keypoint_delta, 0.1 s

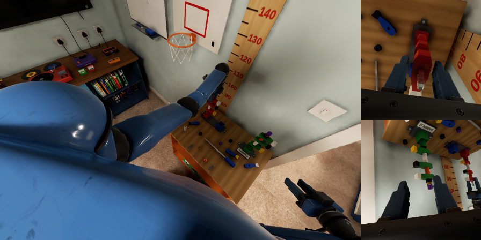R 474 565 44, 8 64 76, -99 0 11, 42. L 225 638 579, 0 100 0, 75 0 67, 42. Base. Camera 1593, 0 85 53, 100 0 0

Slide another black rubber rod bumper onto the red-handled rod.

L497498504 B500500500
